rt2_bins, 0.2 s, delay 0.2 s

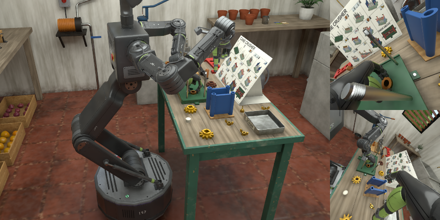R 348 -364 1116, -2 0 -100, 45 89 -1, 96, tips 15 -12 123, 24 105 124, 6 106 125, -10 41 66, -22 39 60. L 368 -69 839, -1 -1 -100, -100 -5 1, 30, tips 15 -23 124, 24 -68 125, 6 -68 125, -10 -43 56, -22 -42 50. Base. Camera -231 -1501 1615, 25 83 -50, 96 -29 0

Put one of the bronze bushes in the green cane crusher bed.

0 128 128 128 128 128 128 0 128 128 128 128 128 128 128 128 128 128 128 128 128 128 128 128 128 128 128 128 128 131 128 133 128 128 121 128 128 122 128 128 130 131 127 129 131 128 128 128
